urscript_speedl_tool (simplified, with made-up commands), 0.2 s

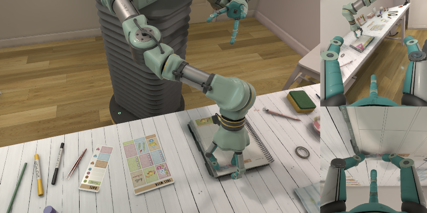R 208 587 292, 10 94 -33, 96 -18 -22, 47, tips 0 -32 147, 27 16 147, -27 16 147. L 285 431 841, -46 29 -84, -89 -12 44, 142, tips 0 82 147, 71 -41 147, -71 -41 147. Camera 632, 1 74 67, 100 -1 0

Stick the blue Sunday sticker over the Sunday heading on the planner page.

right: speedl(in_tool([-0.006, -0.008, -0.007, 0.00, 0.00, 0.00]), a=5)
right: rq_move(172)
right: set_thumb([0.000, 0.007, -0.001])
right: set_index([0.000, 0.000, 0.000])
right: set_middle([0.000, 0.000, 0.000])
left: speedl(in_tool([0.000, 0.000, 0.000, 0.00, 0.00, 0.00]), a=5)
left: rq_move(0)
left: set_thumb([0.000, 0.000, 0.000])
left: set_index([0.000, 0.000, 0.000])
left: set_middle([0.000, 0.000, 0.000])
